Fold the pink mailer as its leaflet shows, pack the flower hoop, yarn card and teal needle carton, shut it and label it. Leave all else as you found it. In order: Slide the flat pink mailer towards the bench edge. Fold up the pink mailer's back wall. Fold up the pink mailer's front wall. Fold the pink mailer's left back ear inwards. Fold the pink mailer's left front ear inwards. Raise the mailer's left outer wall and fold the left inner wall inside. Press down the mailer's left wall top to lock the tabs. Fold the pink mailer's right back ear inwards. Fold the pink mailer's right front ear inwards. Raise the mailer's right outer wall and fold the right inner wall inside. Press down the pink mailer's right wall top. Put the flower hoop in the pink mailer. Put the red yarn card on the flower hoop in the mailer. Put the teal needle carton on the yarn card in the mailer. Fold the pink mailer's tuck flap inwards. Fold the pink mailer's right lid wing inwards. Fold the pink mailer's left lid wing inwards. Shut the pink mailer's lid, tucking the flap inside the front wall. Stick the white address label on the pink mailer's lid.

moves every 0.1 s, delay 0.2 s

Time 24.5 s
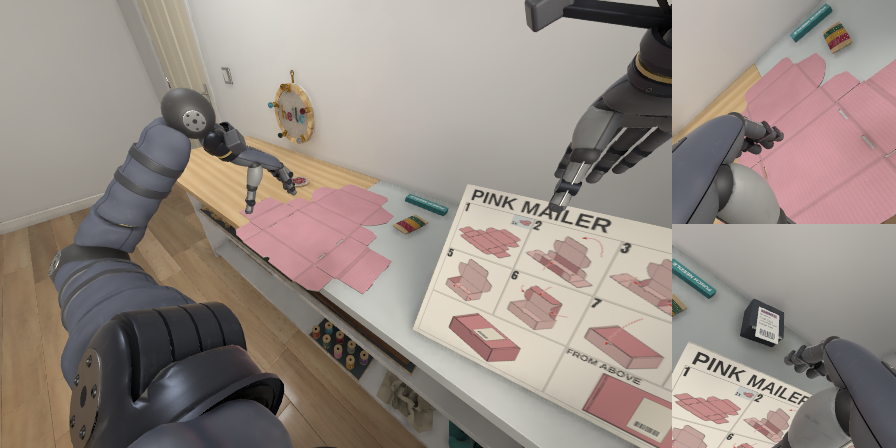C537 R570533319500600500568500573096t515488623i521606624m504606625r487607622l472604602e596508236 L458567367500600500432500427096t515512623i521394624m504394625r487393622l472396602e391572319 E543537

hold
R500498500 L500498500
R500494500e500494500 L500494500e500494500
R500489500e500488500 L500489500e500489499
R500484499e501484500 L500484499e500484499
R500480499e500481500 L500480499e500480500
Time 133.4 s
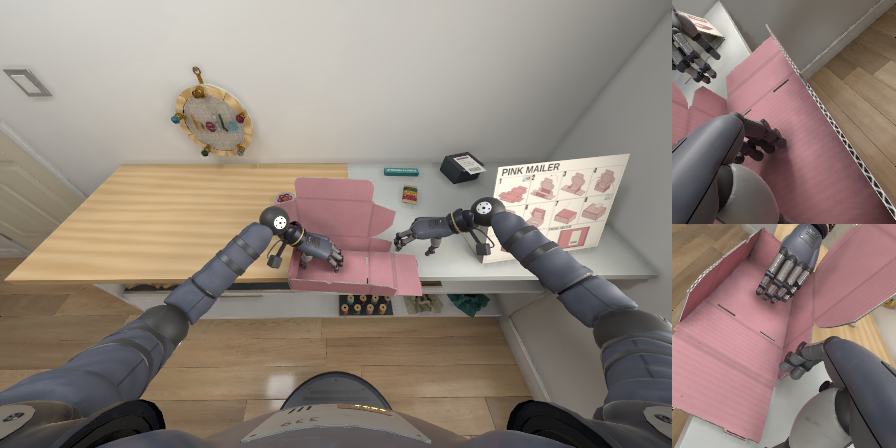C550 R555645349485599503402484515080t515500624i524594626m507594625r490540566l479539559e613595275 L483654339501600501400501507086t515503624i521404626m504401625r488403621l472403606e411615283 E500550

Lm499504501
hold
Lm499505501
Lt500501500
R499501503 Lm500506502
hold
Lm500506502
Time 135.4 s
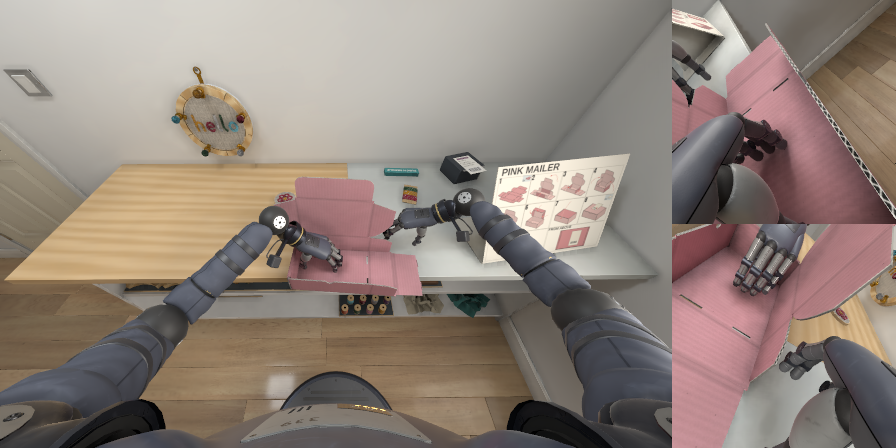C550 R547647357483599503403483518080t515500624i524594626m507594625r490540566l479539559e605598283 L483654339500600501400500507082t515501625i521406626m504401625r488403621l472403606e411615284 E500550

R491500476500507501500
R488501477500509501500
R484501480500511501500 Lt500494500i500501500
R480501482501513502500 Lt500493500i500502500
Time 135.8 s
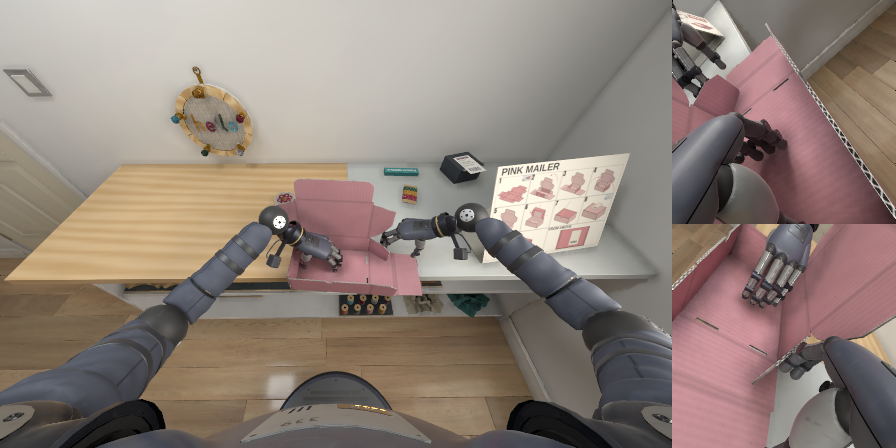C550 R542646347483598506407482531079t515500624i523594626m507594625r490540566l479539559e612598272 L483653339500600501400500507082t515501625i521406626m504402625r488403621l472403606e411615284 E500550

R478501485501515502500i501501500 Lt500492500
R476501488500515502500 Lt500494501
R475501491500514502500 Lt500496501i500501500
R473501493501514502500 Lt500497501i500499500m500503501
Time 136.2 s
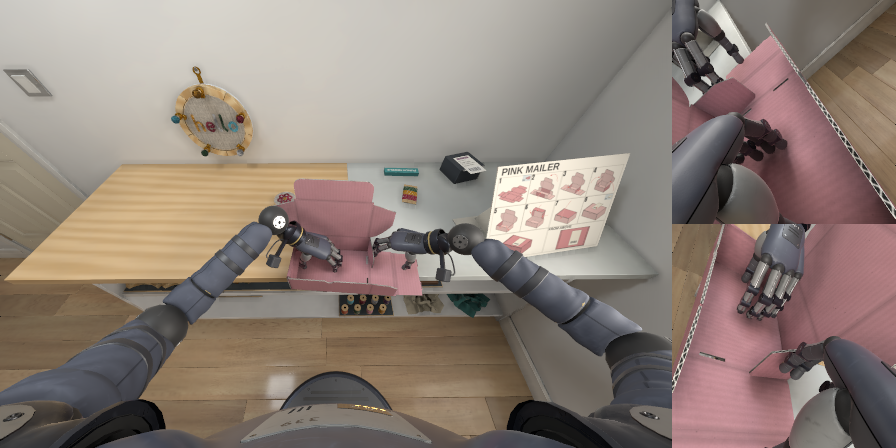C550 R534646341483598510415480548079t515500624i523594626m506594625r490540566l479539559e614599266 L483654340501600501400501507082t515501624i521406626m504401625r488403621l472403606e410615284 E500550

R472501496501514501500 Lt500498500
R472501501501513501500 Lt500499500
R476501506501512501500m500502500
R481501509501510501500
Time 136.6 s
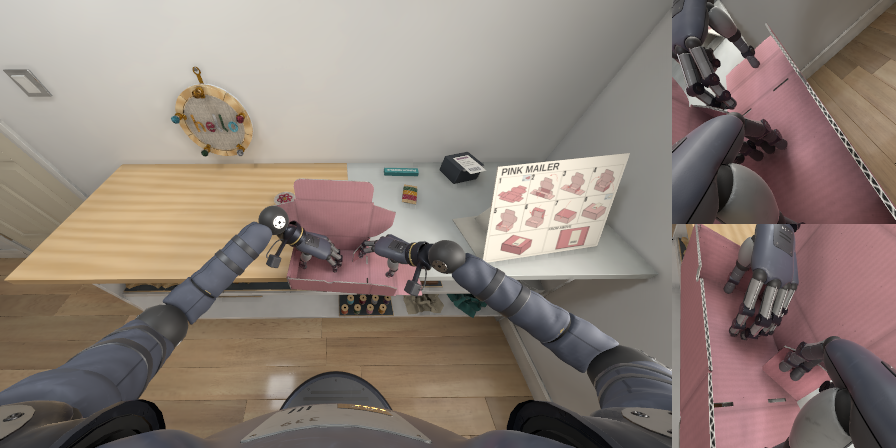C550 R522646339483597516427477564079t515500624i524595626m506593625r490540566l479539559e608608263 L483654340501600501400501507083t515501625i521406626m504401625r488403621l472403606e411615284 E500550

R487501509500507500500 Lt499500500i500499500
R493502508m500502500
R499501505
R503501501500498500500 Li500499500m500502501
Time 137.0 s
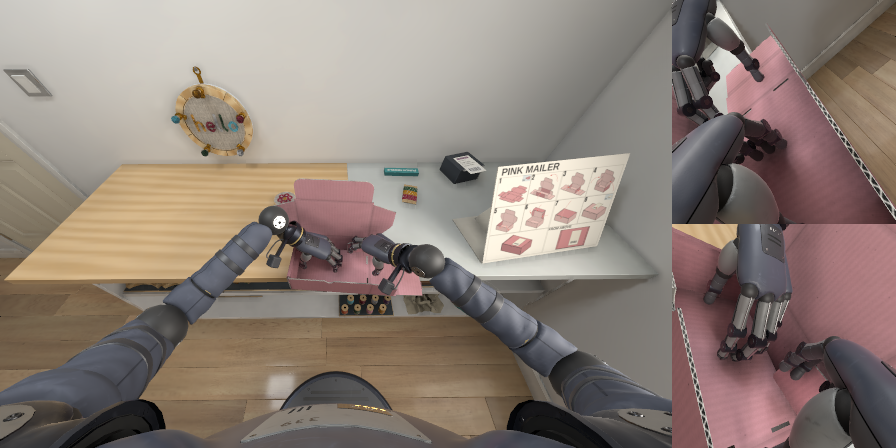C550 R516647342484597518435476572080t515500624i524595626m506594625r490540566l479539559e600615264 L483654340501600501400501506083t515501625i521405626m504402625r488403621l472403606e411615284 E500550

R511500496500493500500
R523500491499487499500
R533500493498484498500
R538501500498483498500
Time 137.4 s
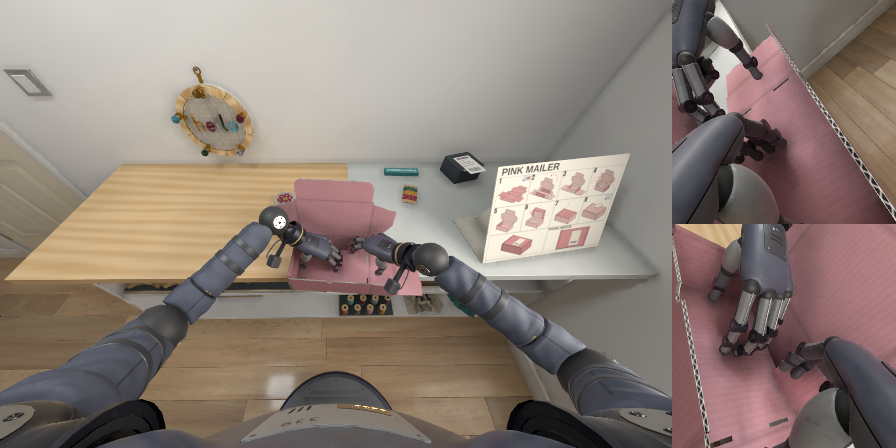C550 R521646339483597516427477564080t515500624i524595626m507595625r490540566l479539559e607608264 L483654340501600501400501506084t515501625i521404626m504402625r488403621l472403606e411615284 E500550

R539500500499484499500
R537500492499484499500m500499500
R535501480499484499500
R533501469499484499500
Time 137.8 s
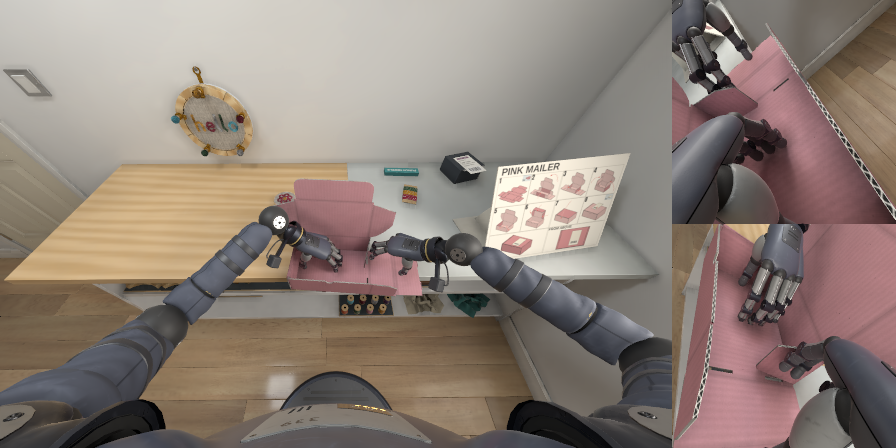C550 R540646335482598510412480542080t515500624i524595626m506595625r490540566l479539559e619594263 L483654339501600501400501506084t515502624i521404626m504402625r488403621l472403606e410615283 E500550

R525501471499487499500
R511501486
hold
hold
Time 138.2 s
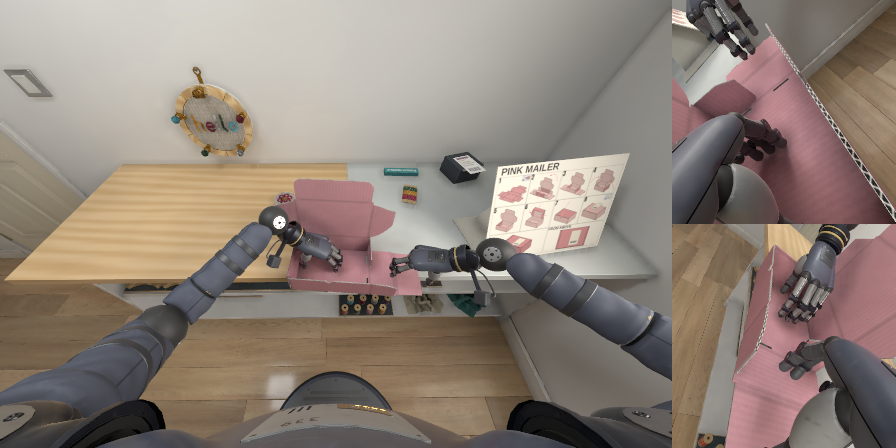C550 R549646326482598507406481529080t515500624i524595626m506594625r490540566l479539559e625586257 L483654340501600501400501506084t515502624i521404626m504402625r488403621l472403606e410615284 E500550

hold
R514501484499493499500
R526501466499487499500
R520501460500490499500
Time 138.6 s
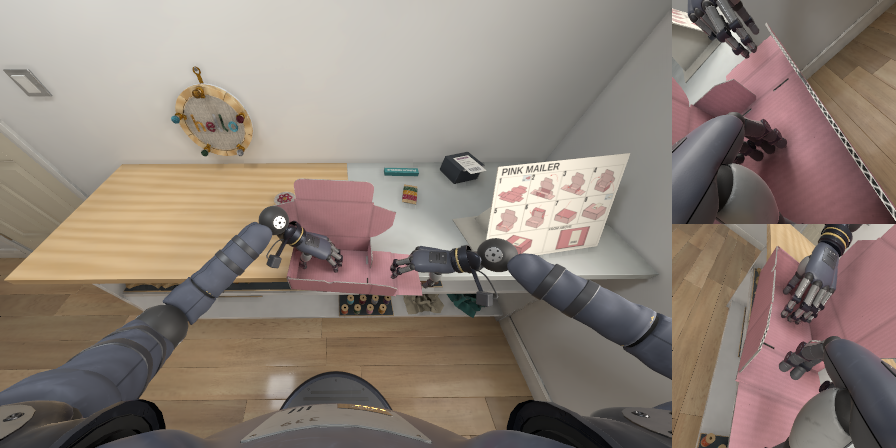C550 R551647323482598505405482525080t515500624i524595626m506594625r490540566l479539559e627584255 L483654339501600501400501506084t515502624i521404626m504402625r488403621l472403606e411615283 E500550

R506501463500495499500
R492501473
R482500486499499500500
R475500498
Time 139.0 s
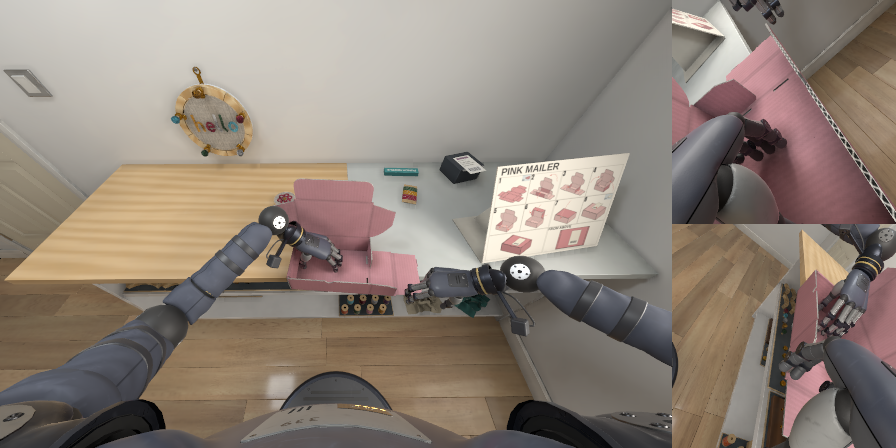C550 R555647307483598504403483516080t515500624i524595626m506594625r490540566l479539559e631574248 L483654340501600501400501506084t515502624i521404626m504402625r488403621l472403606e410615284 E500550

R471500508
R478500516
R488500522499501500500
R493500526500503500500
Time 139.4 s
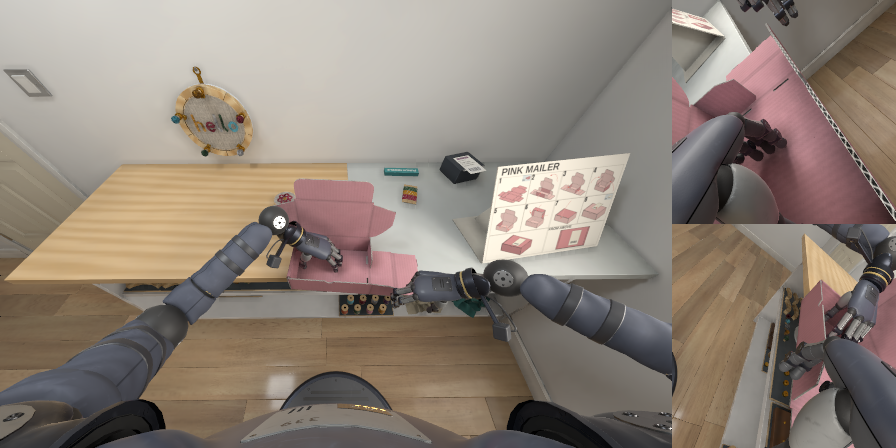C550 R544646309483598503403483515080t515500624i524595626m506594625r490540566l479539559e628582251 L483654340501600501400501506084t515502624i521404626m504402625r488403621l472403606e411615283 E500550

R494500527500503500500
R492499526500504500500
R489499526500505500500
R485500524500506500500m499501500
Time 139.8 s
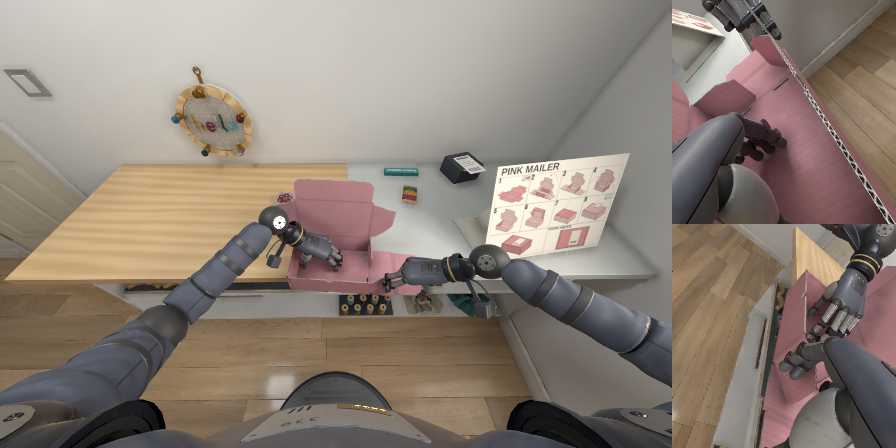C550 R541646320483598504403483519079t515500624i524595626m507593626r490540566l479539559e623589258 L483654340501600501400501506084t515502624i521404626m504402625r488403621l472403606e410615283 E500550

R482500521500506500500m499502500
R479500514501506501500
R476501507501506502500m499502499
R475502500501506502500
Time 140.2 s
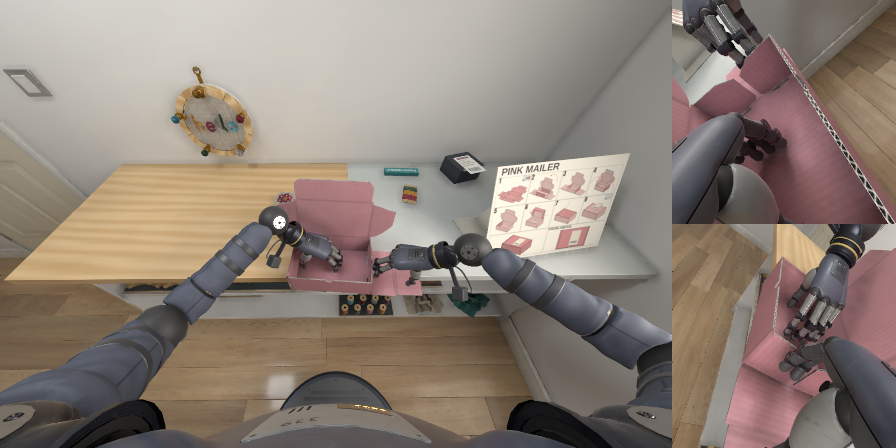C550 R532646328482598506406481529079t515500624i524594626m506594626r490540566l479539559e618595263 L483654339501600501400501506084t515502624i521404626m504402625r488403621l472403606e410615283 E500550

R475502495500506502500
R478501491500505501500m500499500
R482501488500504500500
R487501487500503500500i500501499
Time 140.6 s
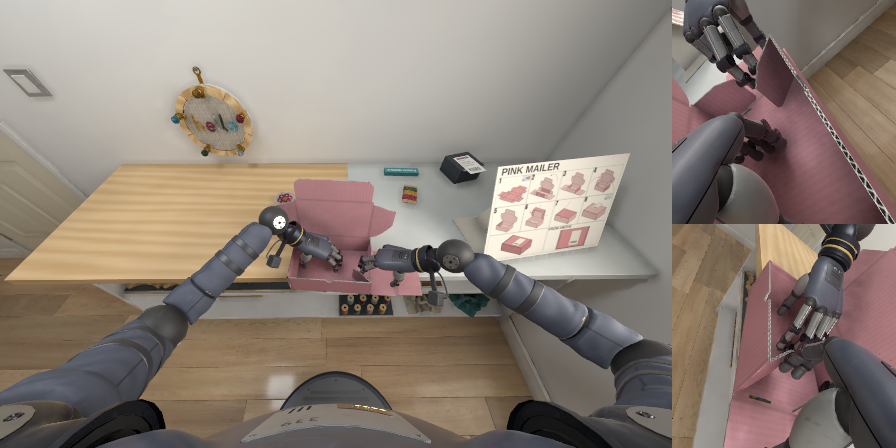C550 R522646325481598508409479536080t515500624i524594626m506595625r490540566l479539559e614600264 L483654339501600501400501506084t515502624i521404626m504402625r488403621l472403606e410615283 E500550

R492501489500503500500
R496501494e501500497
R499501500i500501500e501497501
R506501509500498500500
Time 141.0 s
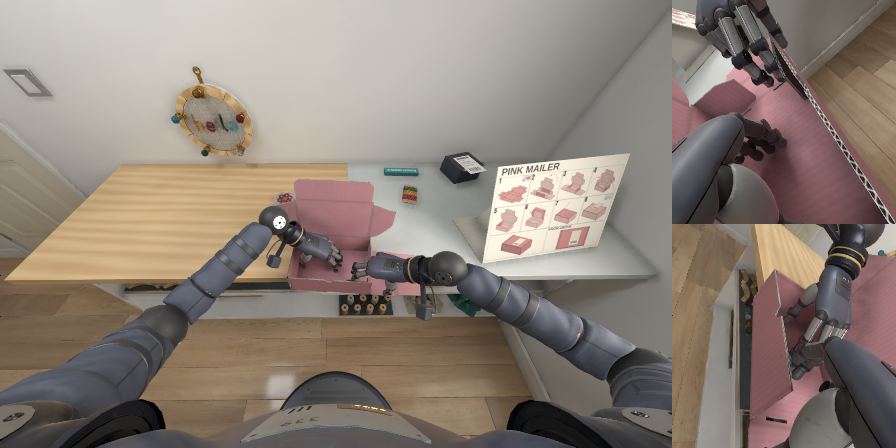C550 R519646321481598509411479540080t515500624i523595625m506594625r490540566l479539559e614602262 L483654340501600501400501506084t515502624i521404626m504402625r488403621l472403606e410615283 E500550

R514501516500496500500
R523500517500496499500
R530499515499497499500i501499500
R536499510499499498500
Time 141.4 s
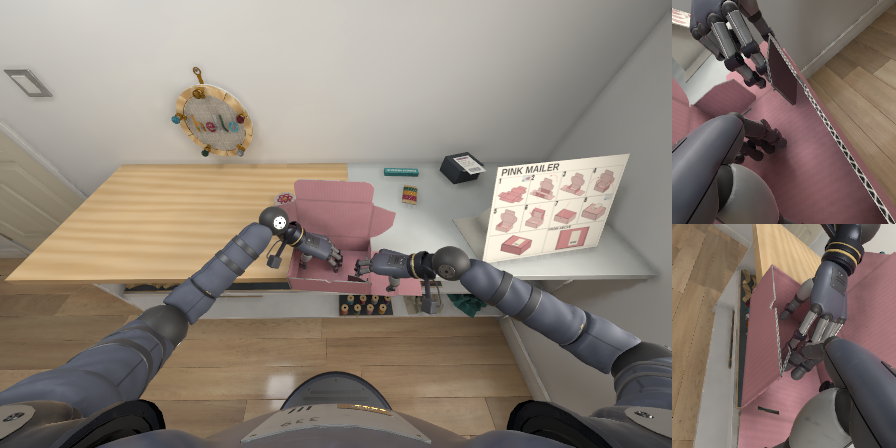C550 R525647326481598508409479536080t515500624i523595625m506594625r490540566l479539559e616598264 L483654339501600501400501506084t515502624i521404626m504402625r488403621l472403606e411615283 E500550

R535499505499502497500
R521499502
R507500502
hold
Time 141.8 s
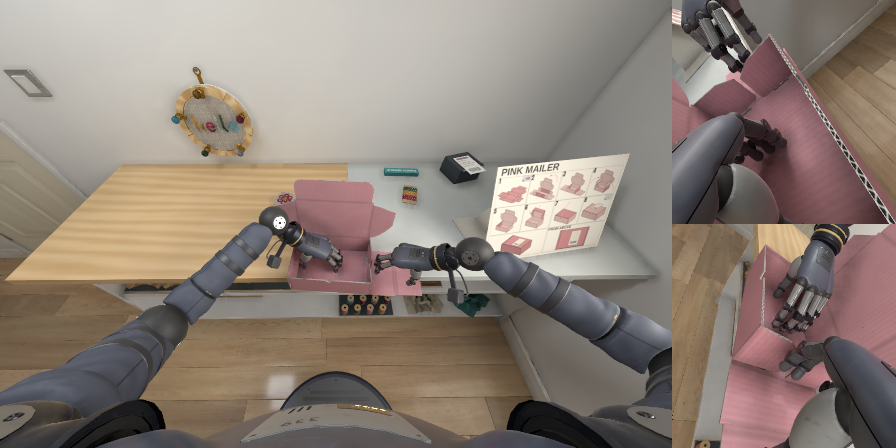C550 R539646329484598507409482537080t515500624i524594625m506594625r490540566l479539559e621591261 L483654340501600501400501506084t515502624i521404626m504402625r488403621l472403606e410615283 E500550

hold
hold
hold
R502500499501506505500t500497500i499503500m501503500
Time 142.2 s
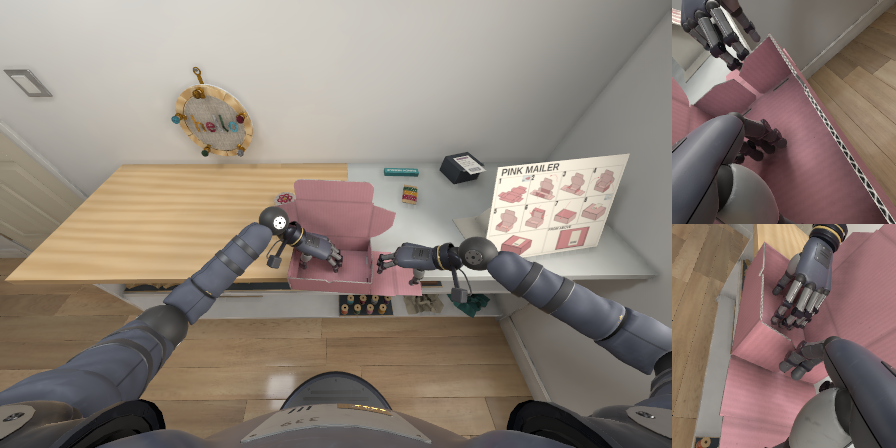C550 R539646329484598507409483537080t515500624i524594625m506594625r490540566l479539559e621591261 L483654340501600501400501506084t515502624i521404626m504402625r488403621l472403606e411615283 E500550

R505499497502512509500t500489499i499511500m501512501
R507498496503515510500t500489499
R506498496503515511500i500507499m500508500
R506498496503515511500
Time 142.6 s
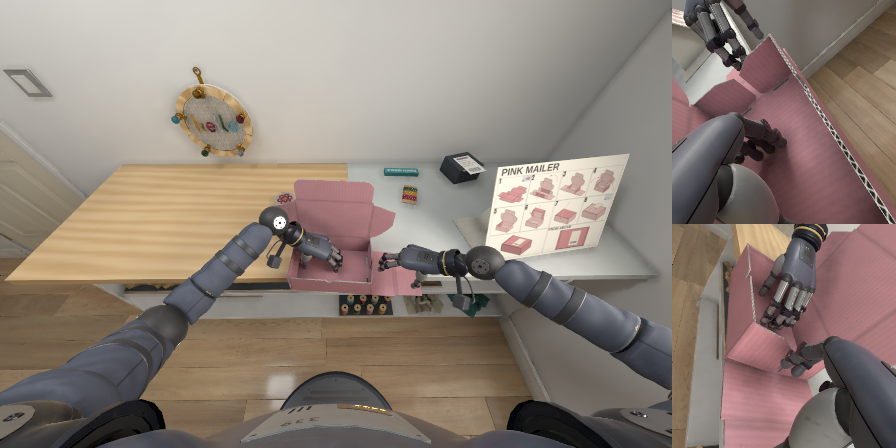C550 R540645327475596513418472549096t515490624i523605625m507604626r490540566l479539559e625588254 L483654340501600501400501506084t515502624i521404626m504402625r488403621l472403606e410615283 E500550

R506499496503515510500
R506499496504514510500
R505499496503514511500
R504498496503514511500
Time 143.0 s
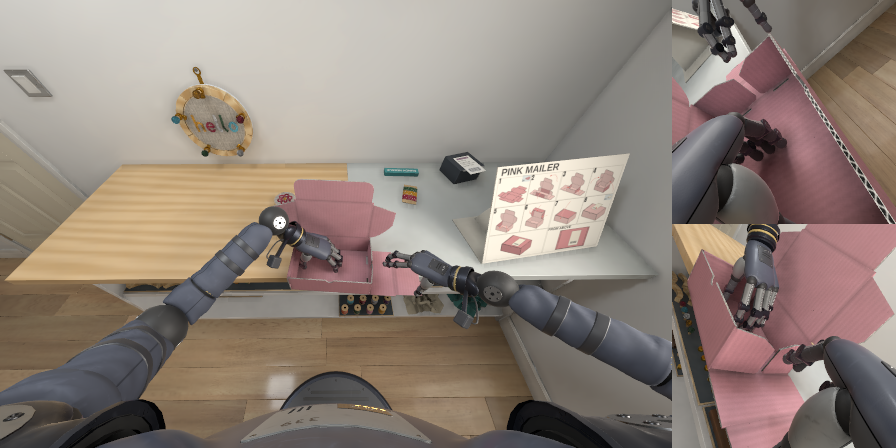C550 R543644326464590525436457564096t515488623i524606624m506606625r490540566l479539559e628584245 L483654340501600501400501506084t515502624i521404626m504402625r488403621l472403606e411615283 E500550

R505499496503515510500
R506500496503515510500
R506500496503515510500
R506499496503515510500
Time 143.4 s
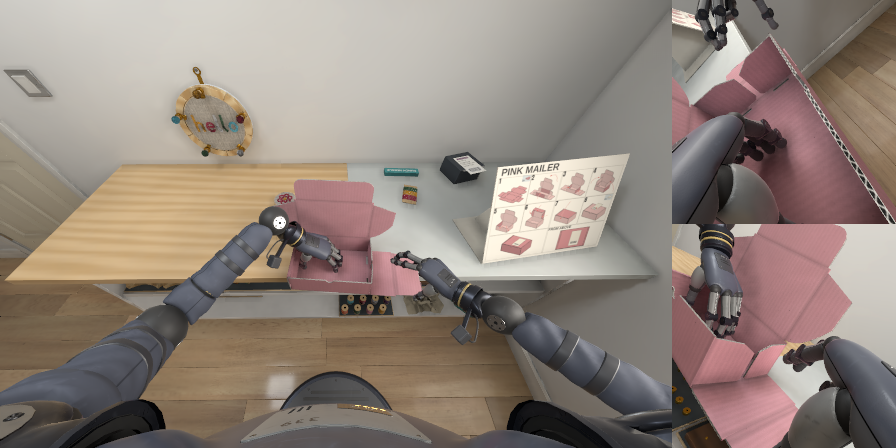C550 R545642324456580540463443574096t515488623i524606624m506606625r490540566l479539559e621595228 L483654340501600501400501506084t515502624i521404626m504402625r488403621l472403606e411615283 E500550

R505500496503515510500
R505500496503514510500
R505499496503514511500
R504499496503515511500
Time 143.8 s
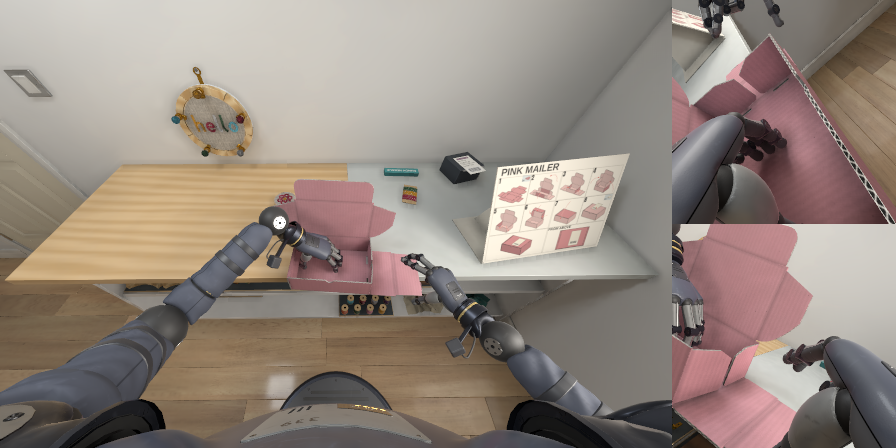C550 R548642322454572552487437576096t515488623i524606624m506606625r490540566l479539559e609604211 L483654340501600501400501506084t515502624i521404626m504402625r488403621l472403606e411615283 E500550

R504499497503515510500
R504499496503514510500
R504499496503514510500
R504499497503515510500
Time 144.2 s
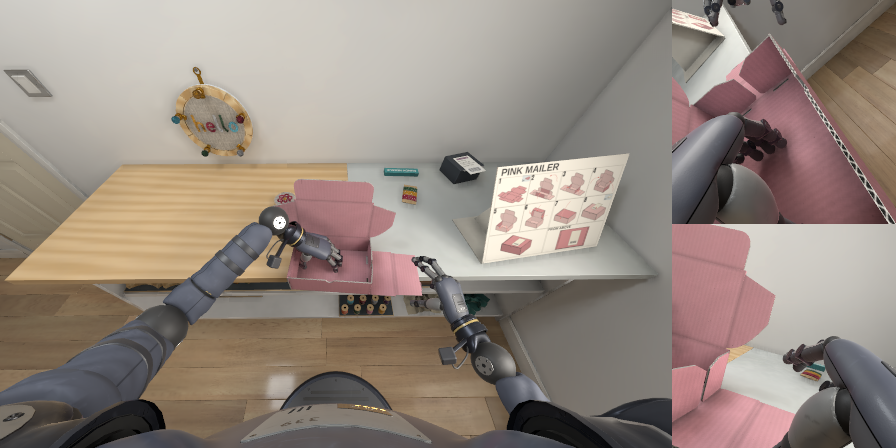C550 R550640320456562565514433573096t515488623i524606624m506606625r490540566l479539559e594610199 L483654340501600501400501506084t515502624i521404626m504402625r488403621l472403606e411615283 E500550

R503501497503514510500
R502511500502509507500
R501522504501505504500
R501526510
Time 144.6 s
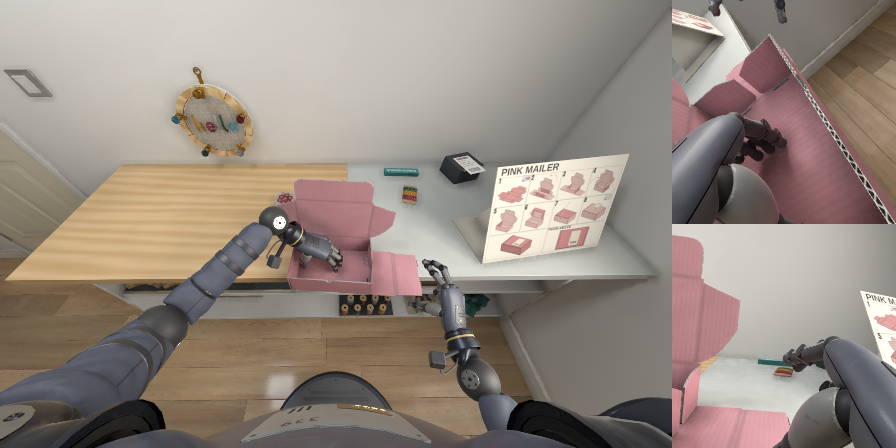C550 R552643319462553576538434565096t515488623i524606624m506606625r490540566l479539559e582613193 L483654340501600501400501506084t515501624i521404626m504402625r488403621l472403606e411615284 E500550

R499525516
R498516521
R499506523498500500500
R500498520495502503500
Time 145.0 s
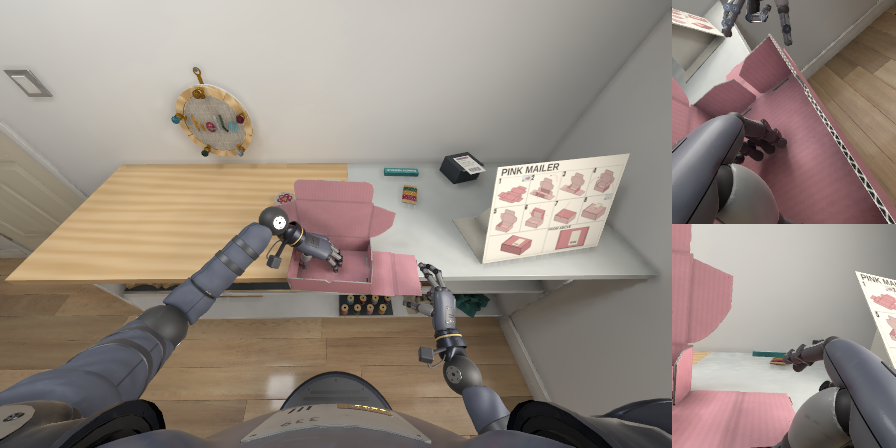C550 R552651325462552577539434564096t515488623i524606624m506606625r490540566l479539559e582618201 L483654339501600501400501506084t515502624i521404626m504402625r488403621l472403606e410615283 E500550

R502492516492503506500
R503489512491503509500
R504489508491504512500
R507492505492504515500t501504501
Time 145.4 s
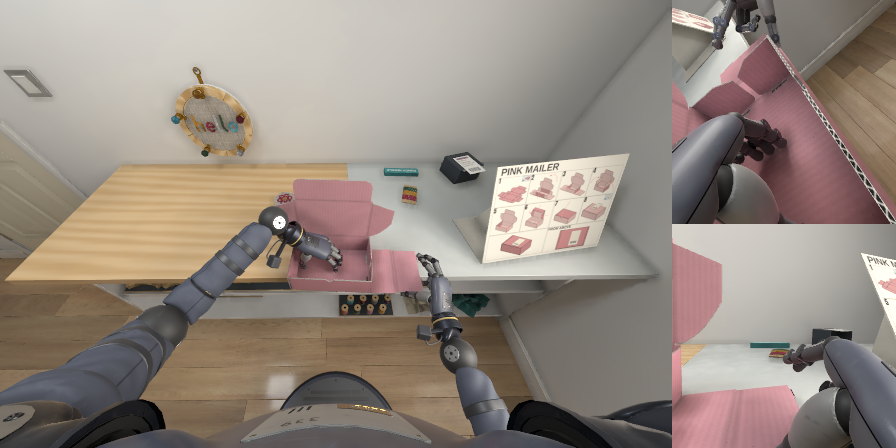C550 R553648332459557572548447570096t514485622i524606624m506606625r490540566l479539559e565624202 L483654340501600501400501506084t516502624i521404626m502402625r488403621l472403606e410615283 E500550

R509495504495503517500t502505502e479504506
R510497504497503518500e502502504
R510497503497503517500t502505502e506501502
R506498502498502511500e503501501
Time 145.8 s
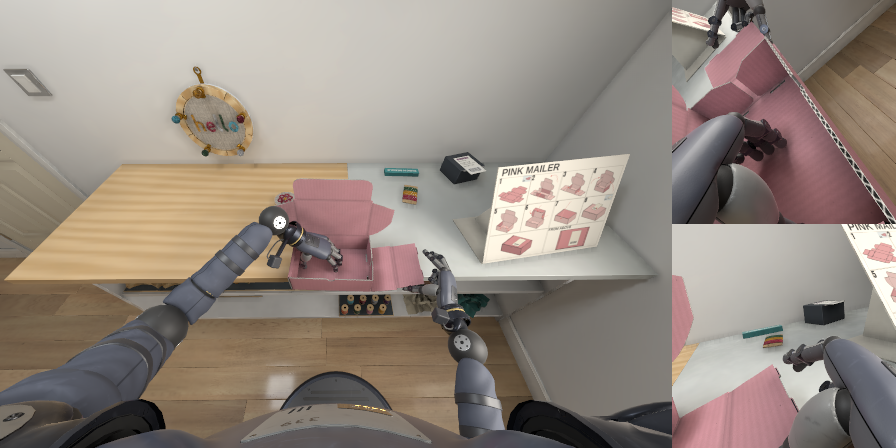C550 R556646333450551570561464571096t514486622i524606624m506606625r490540566l479539559e552626204 L483654340501600501400500506084t515502624i521404626m503402625r488403621l472403606e411615283 E500550

Rt502505502
hold
hold
R499498506498499507500t502503501e499502506
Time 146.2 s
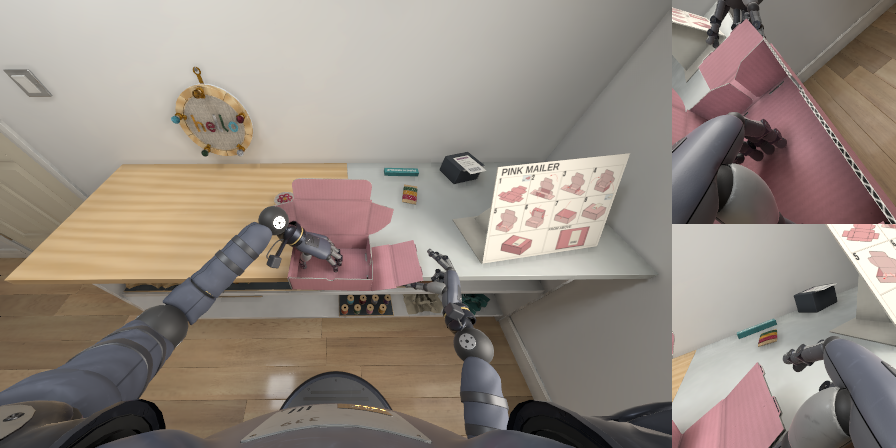C550 R557645333446547570565471570096t514488623i524606624m506606625r490540566l479539559e553626204 L483654340501600501400501506084t515502624i521404626m503402625r488403621l472403606e411615283 E500550

R498495510496498514500t502503501e502505511
R496494513494497517500e509506513
R494494513494496517500t502501501e516505514
R492494514494496517500e521504514
